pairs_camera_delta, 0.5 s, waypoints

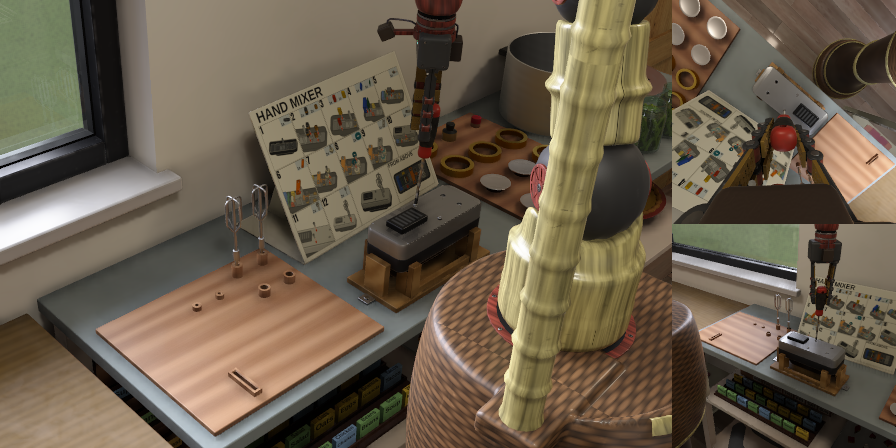R 154 -173 1635, -5 83 55, -5 55 -83, 30. Base. Camera 1038, 5 -84 -55

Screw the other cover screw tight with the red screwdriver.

position x=+0 y=-6 z=-5 rotation rx=-0.2 ry=-6.6 rz=-4.4 grip=-29 | base forward=+0 left=+0 turn_left=+0.0
